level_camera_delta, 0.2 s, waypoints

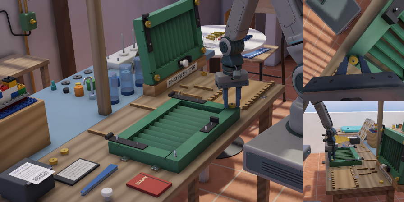R 247 764 1684, 0 100 0, -99 0 -14, 33. Base. Camera 1608, -2 40 92, 100 6 0

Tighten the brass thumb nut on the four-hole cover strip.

R500500500499536501467 B500500500
